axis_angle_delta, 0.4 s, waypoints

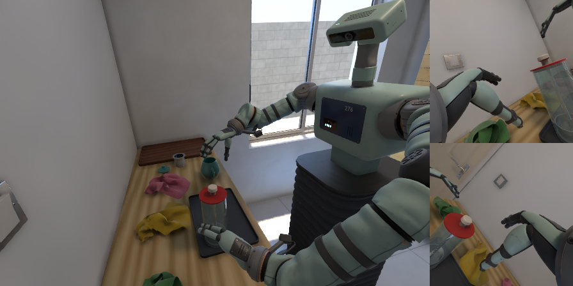R 560 -29 280, 42 14 -90, 85 30 44, 81, tips 13 -11 103, 18 89 104, 3 90 105. L 623 206 170, 32 -74 -59, -68 25 -68, 81, tips 13 10 103, 17 -89 104, 3 -90 106. Base. Camera 690 562 592, -20 -90 -39, -97 24 -6

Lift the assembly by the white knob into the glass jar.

right position: -1.4 -4.8 1.1; rotation: 0.29 -0.92 -0.25 8.8; thumb: 0.0 0.0 0.0; index: 0.0 0.0 0.1; middle: 0.0 0.0 0.0
left position: 0.0 0.0 0.0; thumb: -0.1 0.0 0.0; index: 0.0 0.0 0.0; middle: 0.0 0.0 0.0
base: 0.0 0.0 0.0
